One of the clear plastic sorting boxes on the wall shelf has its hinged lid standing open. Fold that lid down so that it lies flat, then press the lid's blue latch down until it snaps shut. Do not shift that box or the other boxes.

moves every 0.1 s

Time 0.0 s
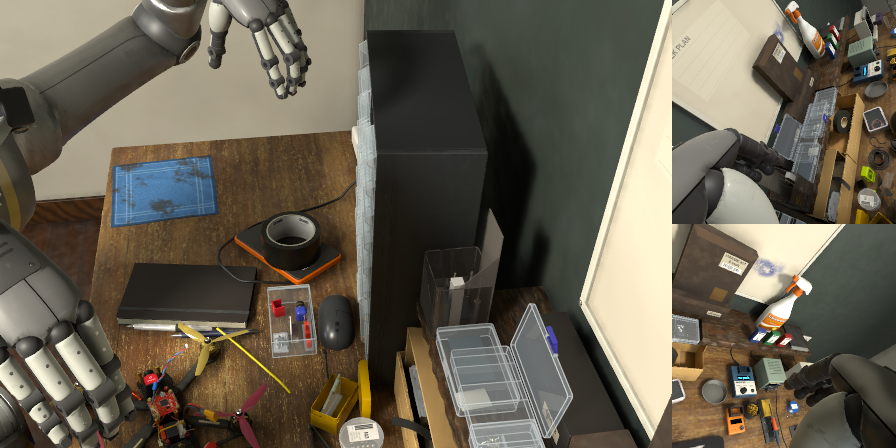C540 R455599327500600500580500440081t513490603i518589604m503590605r489590602l476588586e380575288 L474603433500600500420500560081t513510603i518411604m503410605r489410602l476412586e439621493

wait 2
Li501500500r500509501l500502501
L500500500m501500500r500536496l502520506
Li502500500m502500500r502554473l505545497
Lr502545457l506552473
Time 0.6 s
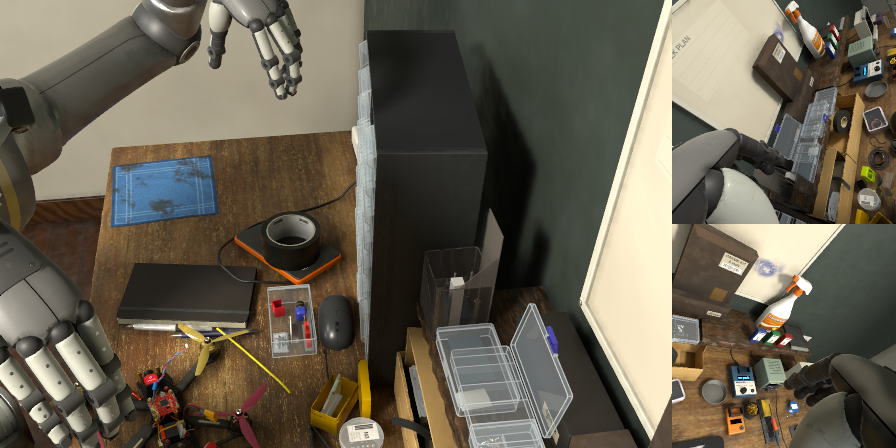C540 R455599327500600500580500440081t513490603i518589604m503590605r489590602l476588586e380575288 L474603433500600500420500560081t513510603i519411604m504411605r489446597l478433591e439621493

Lr502521461l504534460
hold
Ll500500487
Li500501501r500500496l500499496
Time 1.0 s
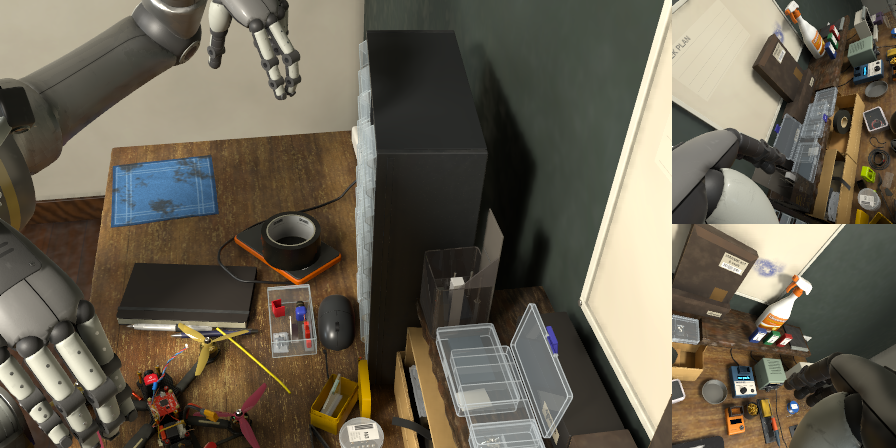C540 R455599328500600500580500440081t513490603i518589604m503590605r489590602l476588586e380575288 L474603433500600500420500560081t513511603i520411604m505411605r491467558l482468552e439621493

L503503496500498499500t500497501i500506501m500504500
L509509490500495498500t500493501i500510501m500507500
L515515482499492497500t500490501i500511500m500510500e508504496
L521521475498489496500t500489500m500511500e512505493
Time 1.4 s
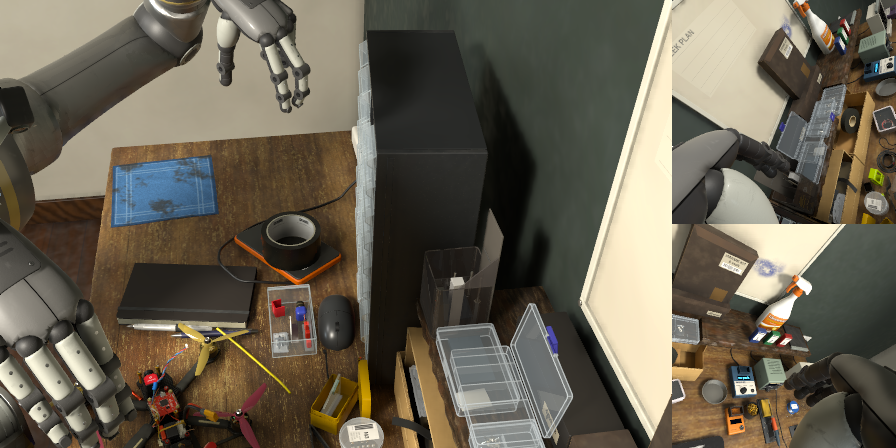C540 R455599328500600500580500440081t513490603i518589604m503590605r489590602l476588586e380575288 L478607428502600500416502554072t513504605i520422606m505417605r491467556l482467551e441621492

L525524471498486495500t500489500i500506499m500511500e513502492
L527527469499485495500t500495500i500503500m500505500
L529527468499485495500t500495500i500504500m500505500
L530526469498484494500t500492500i500503500l500500499
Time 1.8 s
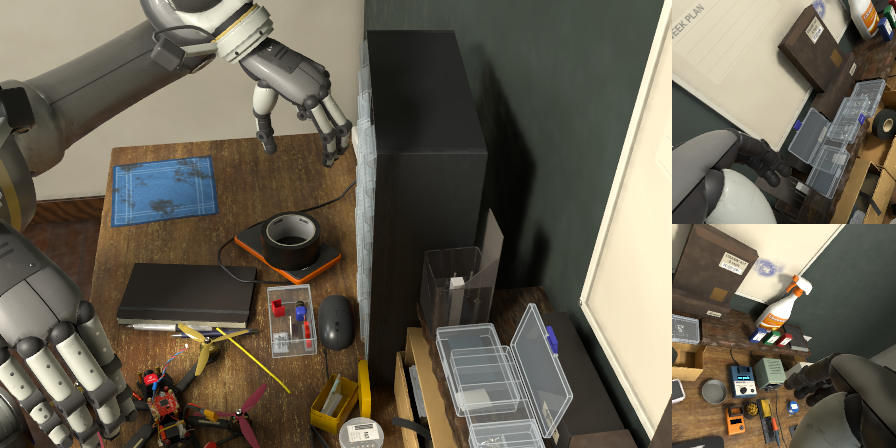C540 R455599327500600500580500440081t513490603i518589604m503590605r489590602l476588586e380575288 L490618415510600499407509535055t513495604i520427605m505427605r491467556l482467551e447620488

L532525471498485494500t501477498i500510500m500510499r500500498l500500498
L535525472498486495500t500499500i500501500m500501500r500499500l501500500
L538523474498487495500e522490480
L539521477499488495500l500500501e521487479
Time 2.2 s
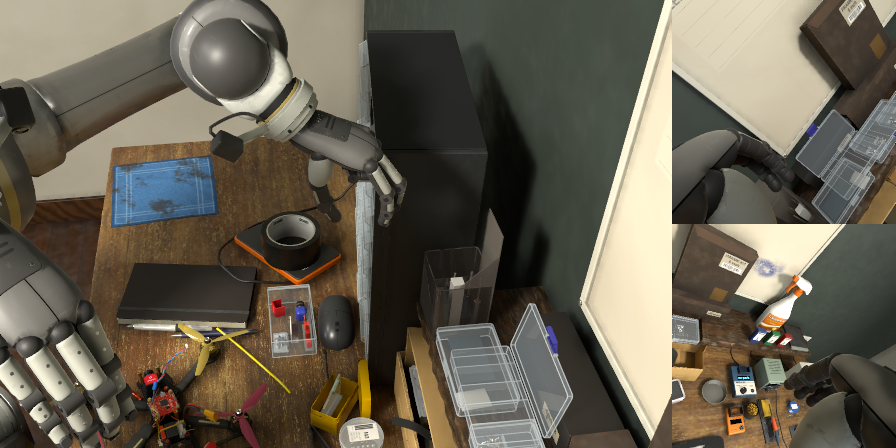C540 R456599327500600500580500440081t513490603i518589604m503590605r489590602l476588586e380575288 L505628403517599500402517514043t513487604i520431605m505431605r492466555l482467550e457617480

L540520479499489496500e520487477
L543520480499490496500t500502500e520488474
L543518481499491496500
L538515484499491496500
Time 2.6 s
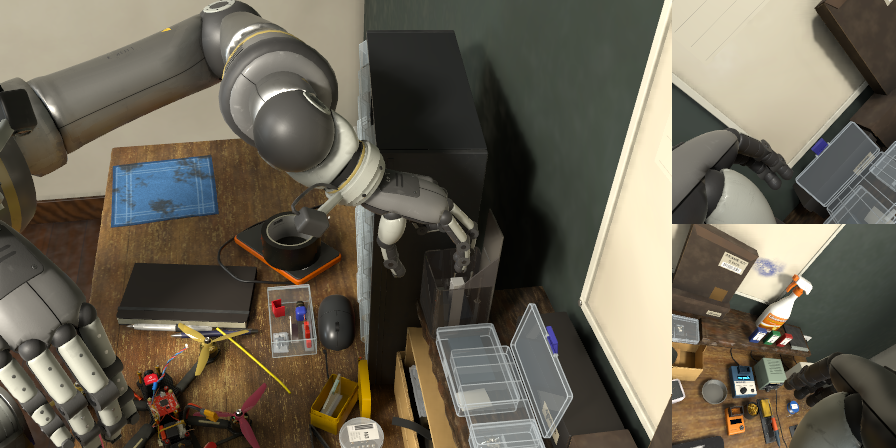C540 R456599327500600500580500440081t513490603i518589604m503590605r489590602l476588586e380575288 L524637394523597502403523499049t513492605i520430605m505429605r491466556l482467550e465612469

L530512488499492497500e513489477
L523509490499495498500
L514505494499497499500
hold
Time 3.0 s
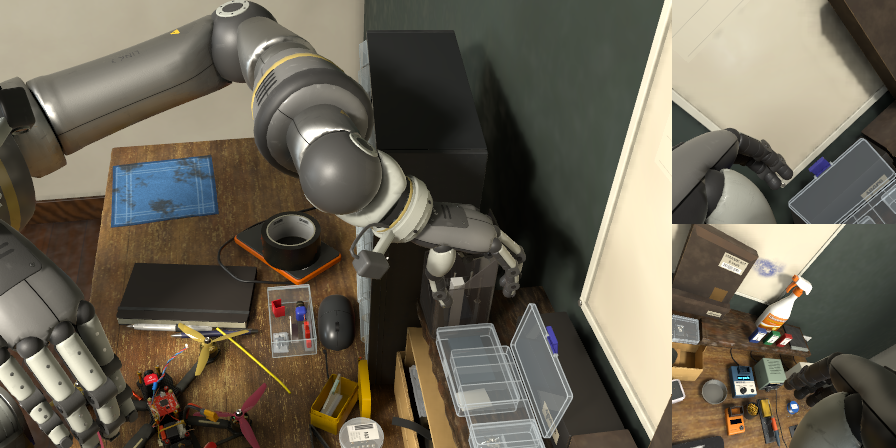C540 R456599327500600500580500440081t513490603i518589604m503590605r489590602l476588586e380575288 L534641390525597502404525490050t513492605i520430605m505429605r491466556l482467550e470608461

hold
hold
L502500500
L509502499500500501500t500496500i500504500m500504500
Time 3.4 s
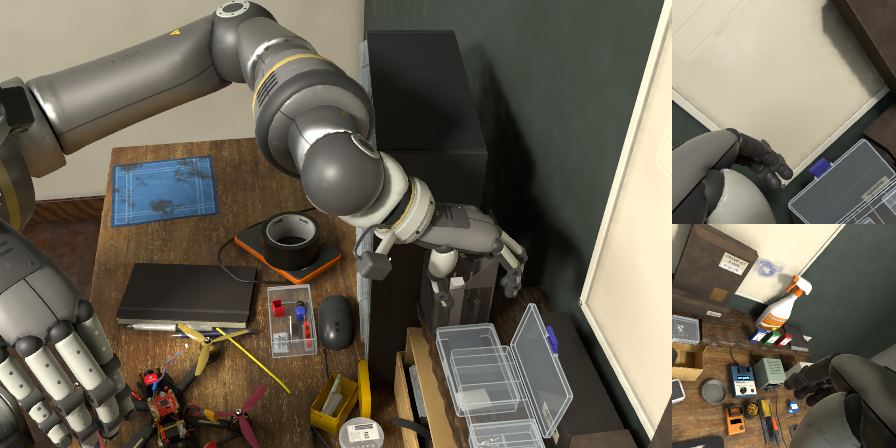C540 R455599327500600500580500440081t513490603i518589604m503590605r489590602l476588586e380575288 L534641390525597502404526490050t513492605i520430605m505429605r491466556l482467550e470608461

L517505498500500502500t500495500i500505500m500505500
L527508497500500503500t500495500i500505500m500505500
L533509497500500504500t500496500i500505500m500505500e508492480
L536509497500499504500t500496500m500504500
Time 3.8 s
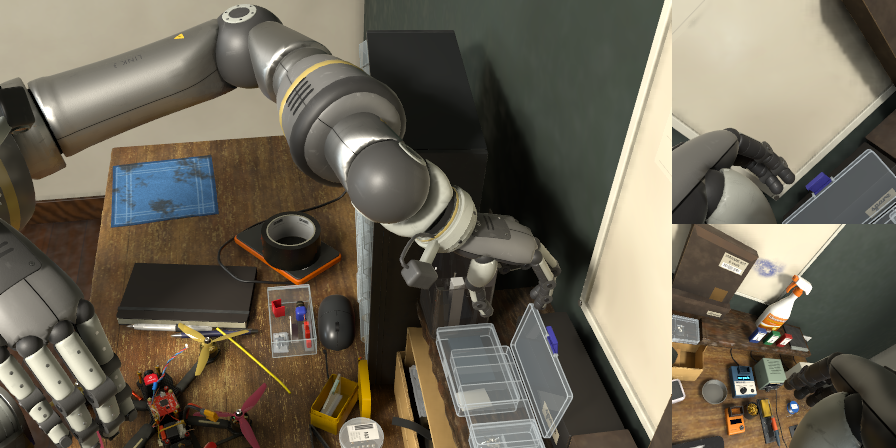C540 R455599328500600500580500440081t513490603i518589604m503590605r489590602l476588586e380575288 L545644389521598503403521490039t513487605i520435605m505435605r491466556l482467550e472607455

L534509496499499504500t500495499m500503499
L524515497499500505500t501480495i499510498m500509497r500500498l501500498
L515518499500500504500t500499500i500501500m500501500r500501500l501500500e505498485
L507519500500500504500e503498490
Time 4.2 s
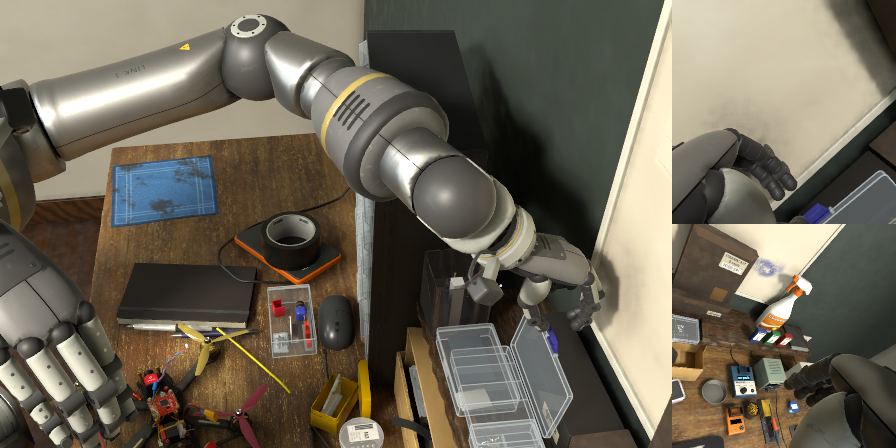C540 R456599327500600500580500440081t513490603i518589604m503590605r489590602l476588586e380575288 L556650388514599502402514489019t513474602i519443604m505442604r492466555l482467549e475606446

L501519499499500504500r500500501l500500501e502499494
L499519500499500504500e501499496
L499516500500500503500
L499509500500500502500
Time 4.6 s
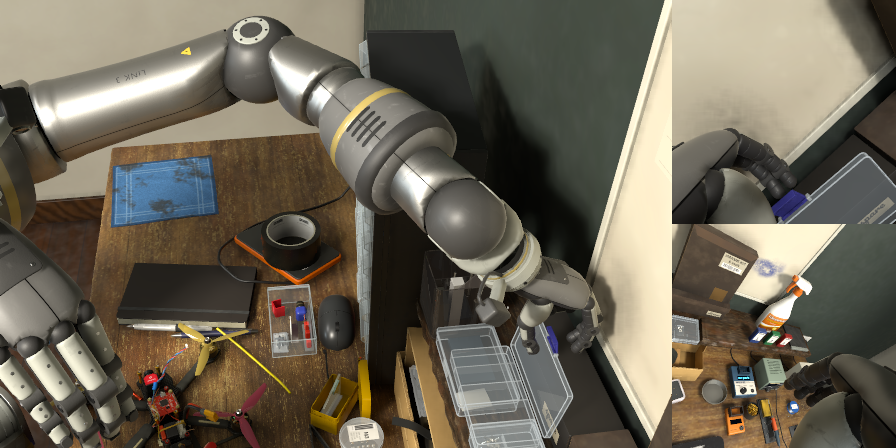C540 R455599327500600500580500440081t513490603i518589604m503590605r489590602l476588586e380575288 L556658387508600501401508489032t513483604i520438605m505438605r492466556l482467550e476605444

hold
hold
hold
Lt500496500i500503500m500503500
L500501500t500495500i500505500m500505500
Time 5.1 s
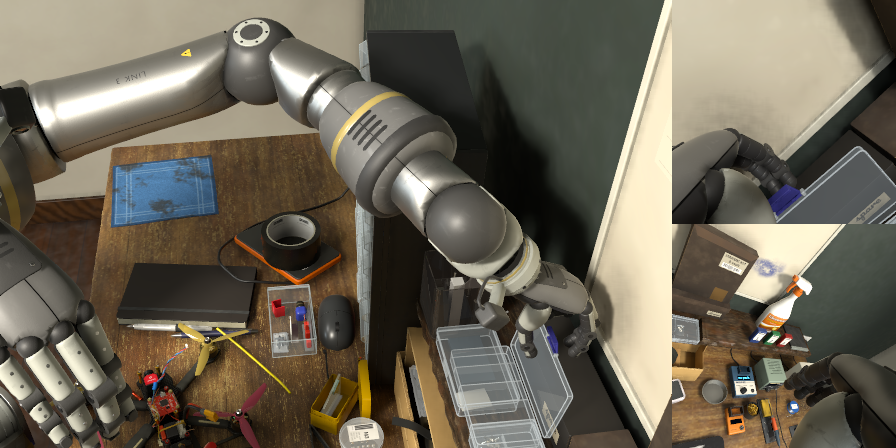C540 R455599328500600500580500440081t513490603i518589604m503590605r489590602l476588586e380575288 L555659387507600501401507489029t513481604i520440605m505440605r492466556l482467550e476606443

Lt500495500
Lt500495500i500505500m500505500
Lt500496500i500505500m500505500
Lt500496500i500505500m500505500
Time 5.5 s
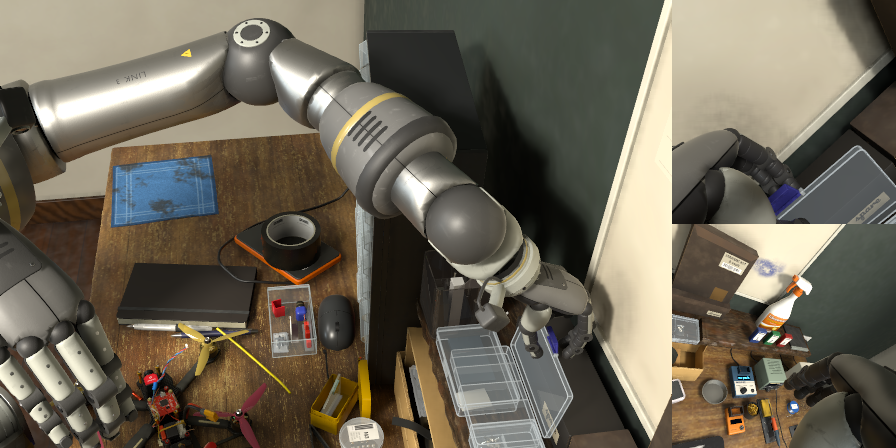C540 R455599328500600500580500440081t513490603i518589604m503590605r489590602l476588586e380575288 L555659387507600501401507489017t513476604i520446605m505446605r492466556l482467550e476606443

Lt500496500i500505500m500505500
Lt500496500i500505500m500505500
Lt500496500i500505500m500505500
Lt500496500i500505500m500505500
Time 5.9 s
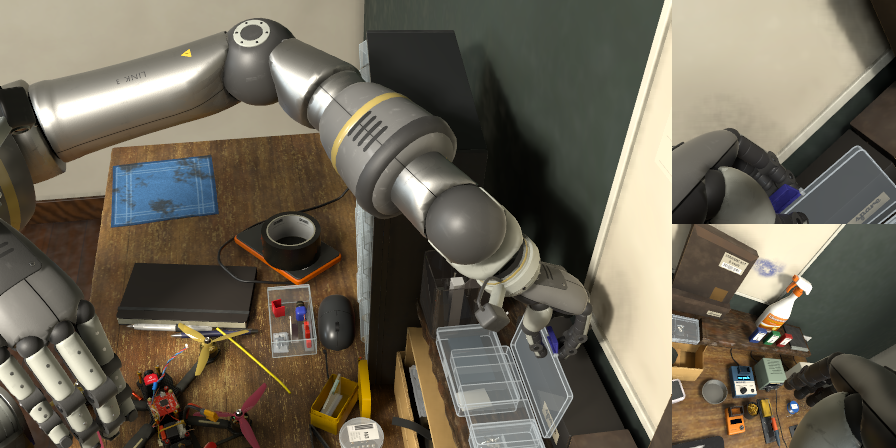C540 R455599328500600500580500440081t513490603i518589604m503590605r489590602l476588586e380575288 L555659387507600501401507489007t513471605i520452606m505452605r492466556l482467550e476606443

Lt500496500i500506500m500505500
L499500500500500499500t499495500i500506500m500505500
L495499499501500493500t499495500m500504500
L490498499502500487500t500498499m500501499
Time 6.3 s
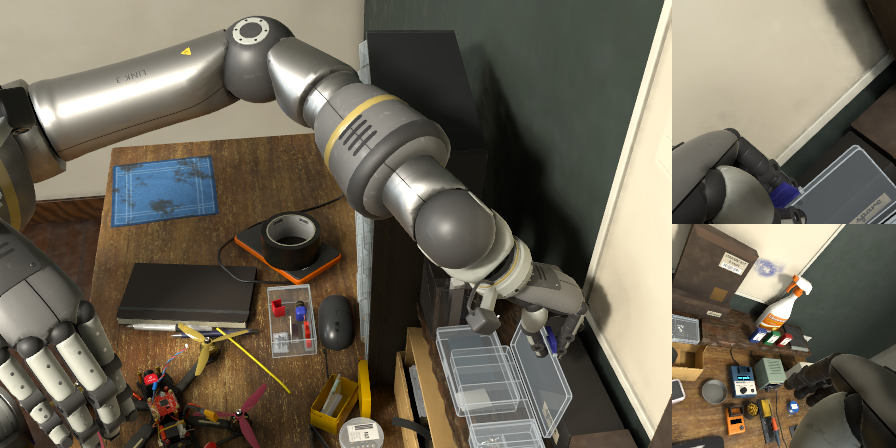C540 R455599327500600500580500440081t513490603i518589604m503590605r489590602l476588586e380575288 L554659387514599502402515489000t512469605i520456606m505456606r492466556l482467550e476606445

L487498499502500485500t501492497i499505498m500503498r500500499l500500499
L488500499501500484500t502486494i498507496m499505496r500500497l500500498
L489501498501501484500t502484494i498507497m499506497l501500498
L490501498501501486500i498507497m499507497l501500498
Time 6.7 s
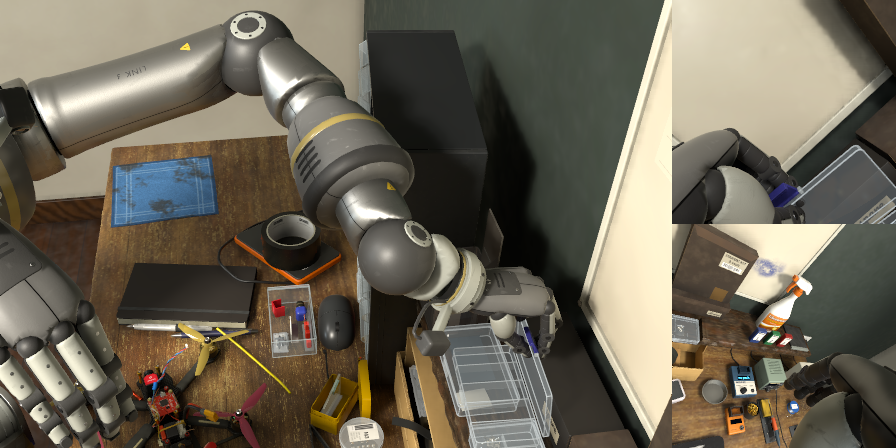C540 R455599328500600500580500440081t513490603i518589604m503590605r489590602l476588586e380575288 L550658387537593504408537490000t513467604i520457605m505456605r492466553l482467548e474607450

L494500499501500492500i498508497r500500498l501499498
Lr500500498
Lm500507496r500500498l500500498
L500500500500500500500
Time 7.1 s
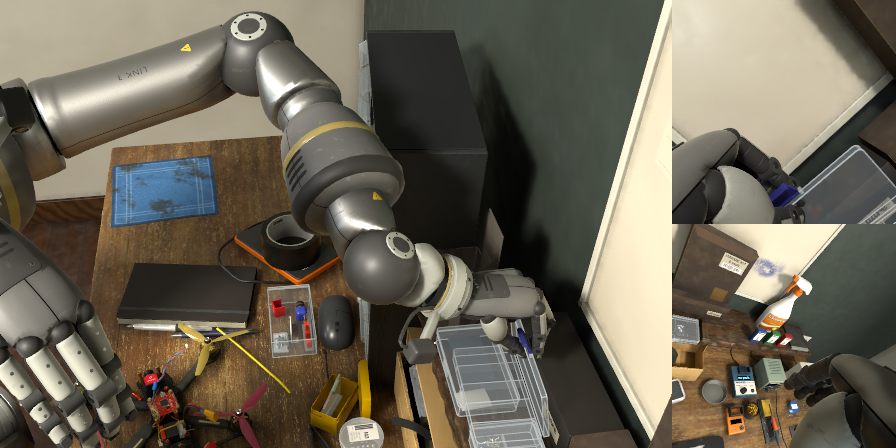C540 R455599328500600500580500440081t513490603i518589604m503590605r489590602l476588586e380575288 L549658387541591505410542490000t513467604i521457605m505457605r492466551l482466546e474607451

L500500500r500500498l500500498
L499500500500500499500
L495502500501499493500
L490503499501499487500r500499498l500499498
